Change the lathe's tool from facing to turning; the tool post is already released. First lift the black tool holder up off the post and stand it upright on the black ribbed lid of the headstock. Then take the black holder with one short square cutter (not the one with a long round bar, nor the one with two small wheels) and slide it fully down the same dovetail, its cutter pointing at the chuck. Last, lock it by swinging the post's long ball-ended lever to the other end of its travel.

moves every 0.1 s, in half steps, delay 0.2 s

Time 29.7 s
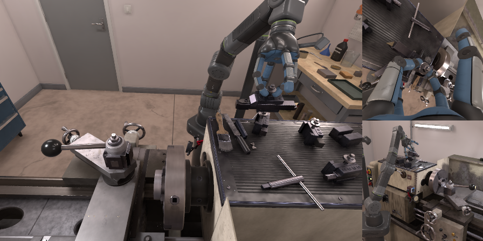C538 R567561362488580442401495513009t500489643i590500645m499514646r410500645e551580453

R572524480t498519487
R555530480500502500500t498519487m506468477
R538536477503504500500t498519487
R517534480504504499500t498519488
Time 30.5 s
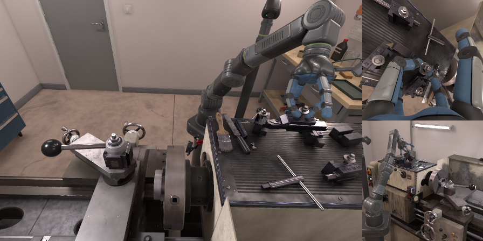C538 R587572354486581443402495517008t500490643i590500645m500514646r410500645e563586446

R499496506501500502500t498519487
Rt498519487
Rt498519487
R498496501t498519487
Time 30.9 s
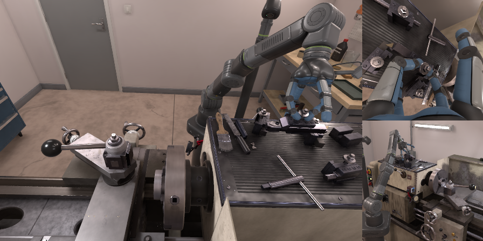C538 R587573353486581443402495517008t500490643i590500645m500514646r410500645e563586446

R498504494t498519487
R497514485t498519487
R496522478502500499500t498519487
R497524475503500500500t498519487
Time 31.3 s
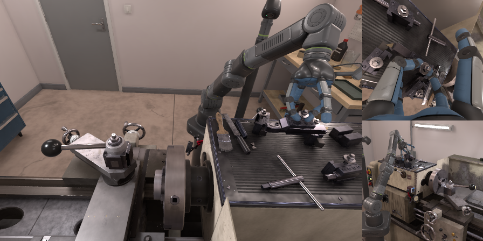C538 R587574352486581443402495517008t500490643i590500645m500514646r410500645e563586445

R496528478504500499500t498519487
R497530485507500500500t498519487
R498530494509500498500t498519487
R500528500510500500500t498519487
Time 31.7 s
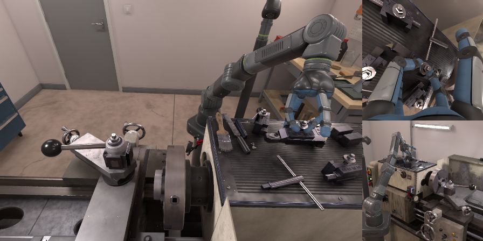C538 R586580348486583445402495516008t500490643i590500645m500514646r410500645e563588443

R500522503509502498500t498519487
R498514504507502500500t498519487
R499508506506500498500t498519487
R500506507506500501500t498519487
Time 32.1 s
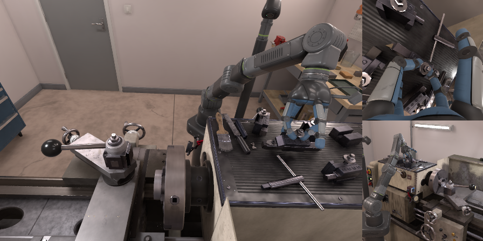C538 R586585347487586450402495517008t500490643i590500645m500514646r410500645e562590441

R501502512507500500500t498519488m505468478
R501500514t498519488
R500500517506500498500t498518488
R499500516506500501500t499518488
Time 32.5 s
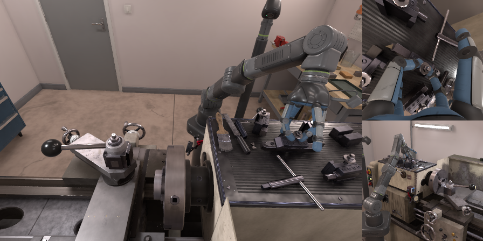C538 R586587348487588454402495517008t500490643i590500645m501514646r410500645e563591440

R501500512504500499500t498518488m502468478
R499502506t499518488
Rt498518488m500468478
Rt499518488
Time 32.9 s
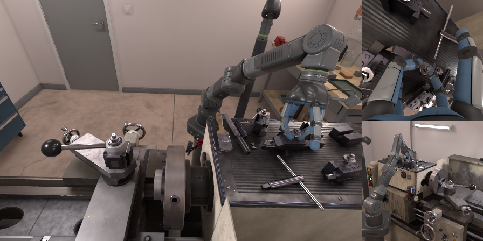C538 R586587350488589456401495516008t500490643i590500645m503514646r410500645e563591440

hold
hold
R500496500498502501500
R499492496496502501500t499517488m498468478
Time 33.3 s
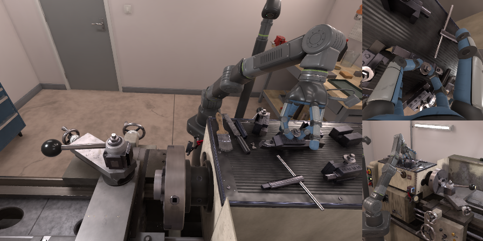C538 R586587350488589456401495516007t500491643i590500645m503514646r410500645e562590440

R498490491494504502500
R496492488491508502500
R498494487491510502500
R497496490494508502500
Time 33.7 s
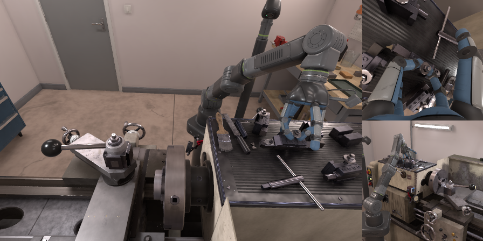C538 R586587349486588454402495518007t500490643i590500645m500513646r410500645e562591440

R498502491t500519487m503470478
R499504496500502500500
R499504498t500518488m500469477
hold
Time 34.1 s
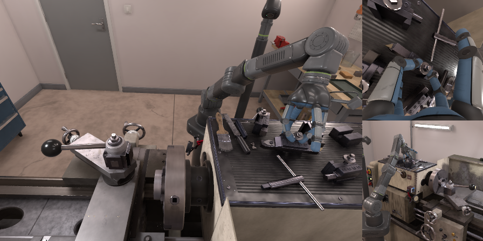C538 R586587346484586451403495523006t500490643i590500645m500512645r410500645e563591440

hold
hold
Rt500512493i499500500m499477485r501500500
Rt500509496m499483490
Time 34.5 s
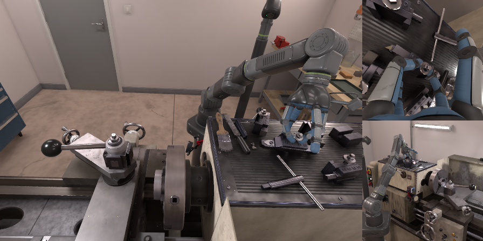C538 R586588346484586452403495523005t500490643i590500645m501511644r411500645e564591440

Rt500506498m500487493
R498500501500500500500t500504499m500490495
R500498507503500500500t500502499m500492496r499500500
R502498513504500499500t500502499m500493497
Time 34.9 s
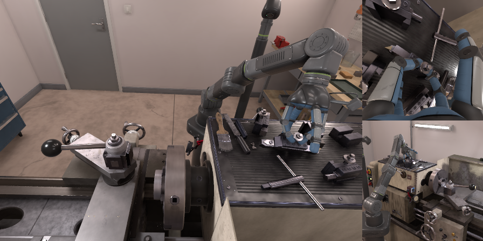C538 R586588346484586452403495523006t500490644i589500645m500511644r411500645e563591440

R505498516504500499500t500501499m500495497
R504498519506500498500t500501500i501500499m500495498
R504500519507500500500t500501500i503500499m500495498r498500499
R505502521507500500500t500501500i504500498m500496498r497500498
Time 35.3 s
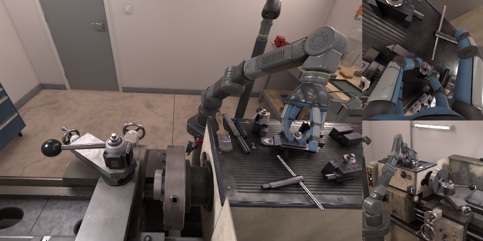C538 R586587348484587453403495523008t500489644i589500645m500512645r410500645e563591440

R504502519507500500500i504500498r496500498
R501504519509500498500t500500499i504500498r496500498
R502504513t500500499r496500498
Rt500500501i503500499
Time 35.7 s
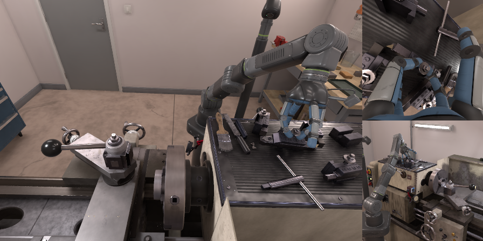C538 R586587351485588456403495524009t500488645i593500643m501513646r407500644e563590441

Rt500501500i502500499m499496498r498500499
Ri502500499r498500499
hold
hold
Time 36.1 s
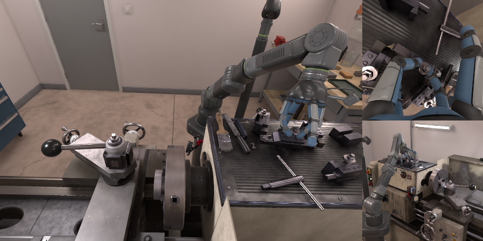C538 R587587352485589457403495524009t500488644i596500642m501513646r404500642e564590441

R497504500
R493504498
R490504497
R489508495m499497498
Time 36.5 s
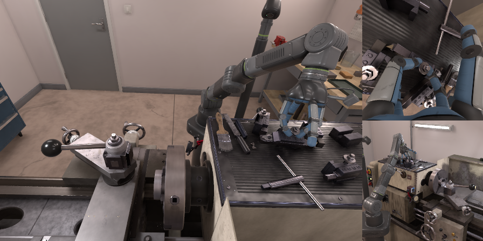C538 R586587352486589458403495523009t500488644i597500642m501513645r403500642e564590441

Rt500501500m500499500
R490508497t500501500m501502501
hold
R493508498t500501500
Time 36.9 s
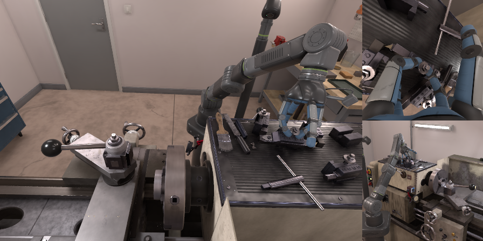C538 R586587352486589458403496523010t500486645i597500642m500512645r403500642e563590441

Rt500499500m500503501
Rt500496500m500507501
Rt500490501i508500495m500513501r492500495
Rt500488502i512500492m500515501r488500492
Rt500487503i513500491m499513501r488500492
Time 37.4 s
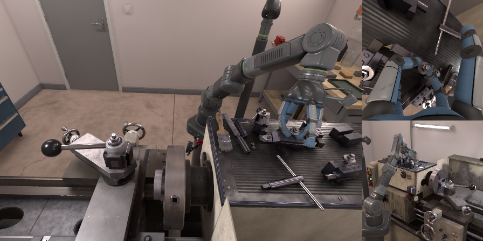C538 R585588352486590458403496523014t500485644i598500641m501514645r403500641e562590441

Rt500489504i510500493m498509502r490500493
Rt500497501i506500495m499500500r493500494
Rt500506498i500500499m500492498r500501500
Rt500503500i502500498m500498500r498500498
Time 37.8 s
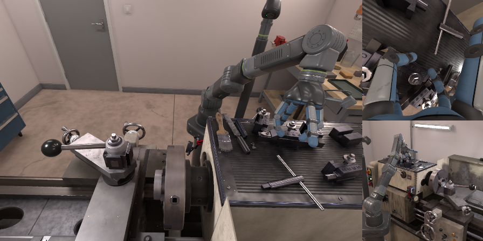C538 R585588352485590458403495523041t500471647i613500631m500529646r388500632e562591440

hold
Rt500502499i503500498m500496499r501500501
Rt500501500i504500497m500500501r499500499
Rt500503499i501500499m500495499r502500502
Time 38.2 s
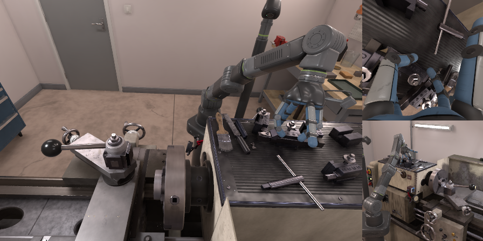C538 R585588351485590458403495523035t500475647i611500632m500525646r386500630e562591440

R500498500t500500501i502500498m500501501r498500499
R500486503494500499500t500502500i501500499m500496499r499500500
R501472504490500497500t500499501i504500497m500502501r499500499
R499456508485500496500
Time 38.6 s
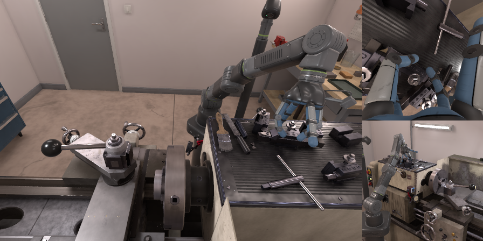C538 R585588351485590458403495523029t500477646i612500632m500522646r386500630e562591440

R499444513483500497500t500496501i502500498m500505501
R495434526483498497500t500491500m500509500
R496430538484494499500t500487500m500513500
R490442547492482506500t500484500m500517500
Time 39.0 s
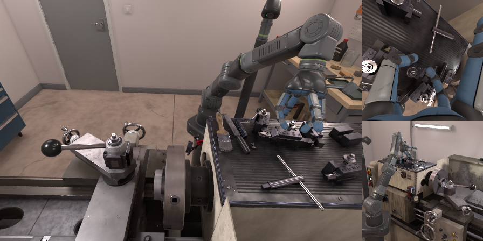C538 R585580353487586450403499524034t500475647i614500629m500525647r386500630e560588443

R489458550498468514500t500483500m500518500
R489476545504456519500t500483500m500519500
R491488542508452521500t500483500m500518500
R492496536509452523500t500483500m500519500
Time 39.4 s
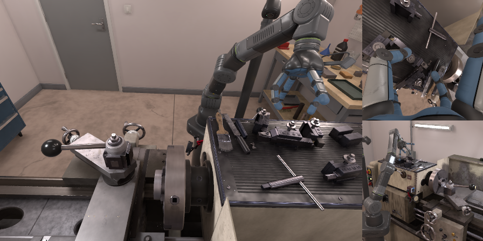C538 R583570361490583445401495510074t500455647i614500629m500544647r386500630e554582450

R492498536509454523500t500482500m500518500
R490500537509454523500t500482500m500518500
R490502537509452523500t500482499m500518499
R490506537508452521500t500487500m500516499
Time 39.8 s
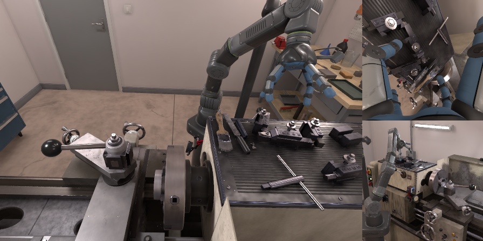C538 R582569368494584447404481479119t500432647i614500629m500567647r386500629e547580454

R492514536508452521500
R492522536507452520500t500495500
R492528536507452520500
R490528534506454518500t500499499e452500525
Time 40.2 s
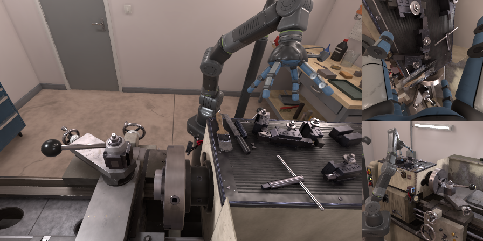C538 R580570375498586450419470450150t500416647i614500629m500585646r386500629e540578458

R492526530505458516500e461500524
R493520525504468512500e471500518
R496514518504478509500
R497508510502488506500
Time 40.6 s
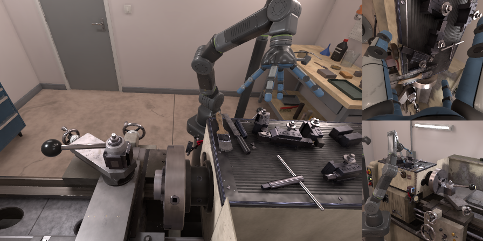C538 R579575381502588453440463429150t500414646i614500629m500586646r386500629e531579463

hold
hold
hold
Ri499500501r501500501
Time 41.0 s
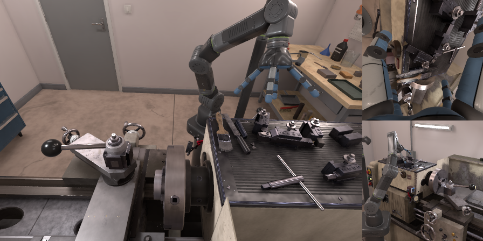C538 R578577383503589454447462424150t500414646i614500629m500586646r386500629e528579464

Ri492500506r507500506
Ri482500512r518500512
Ri476500515r524500515
Ri480500511r521500511
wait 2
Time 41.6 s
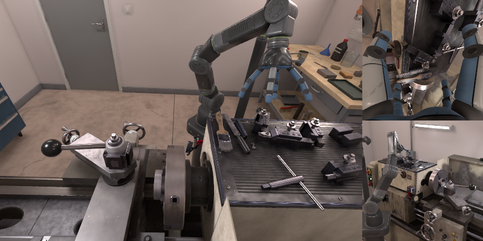C538 R578577383502589454447462424150t500414646i595500642m500586646r405500643e528579464

hold
hold
R500512500502500499500t500501500i498500500m500499500r501500500
R500526500503500500500
R500540500504500499500i499500500r501500500
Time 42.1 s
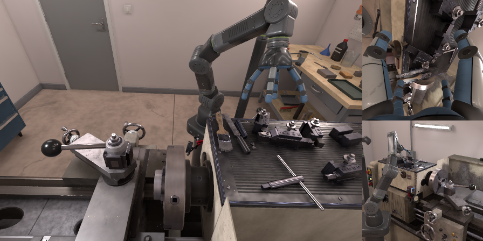C538 R578577383502589454447462424150t500414646i587500646m500586646r414500646e528579464

R499548498506500501500
R497548500
R500544500
R500540500
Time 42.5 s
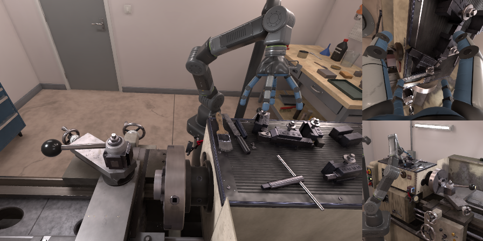C538 R578584383502590456447464423150t500415646i585500646m500585646r415500647e525580464

R500540500
R500534500
R500528500
R500516500
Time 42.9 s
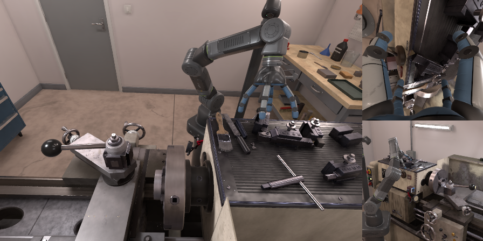C538 R578592383502590457447464423150t500415646i585500646m500585646r415500647e520582464

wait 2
Rt500503500i496500500m500497500r503500500
Rt500506500i494500500m500494500r505500500
Ri495500500r505500500
Rt500504500i495500500m500495500r505500500
Rt500503500i495500500m500495500r505500500
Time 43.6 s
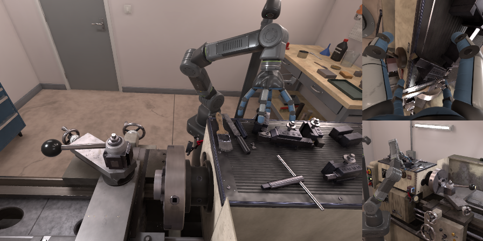C538 R578595383502590457447464423144t500420646i580500647m500580647r419500647e518583464

Rt500503500i495500500m500495500r504500500
Rt500503500i495500500m500495500r504500500
Rt500503500i495500500m500495500r504500500
Rt500503500i495500500m500500501r504500500
Rt500503500i495500500m500501500r504500500
Rt500504500i495500500r504500500
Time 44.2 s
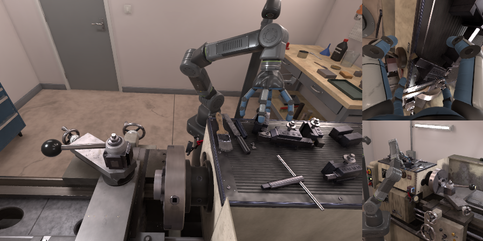C538 R578595383502590457447464423131t500426646i572500647m500573646r427500647e518583464

Rt500504500i495500500r504500500
Rt500503500i495500500r504500500
Rt500503500i495500500r504500500
Rt500503500i495500500r505500500
Rt500503500i495500500r505500500
Rt500503500i495500500r505500500
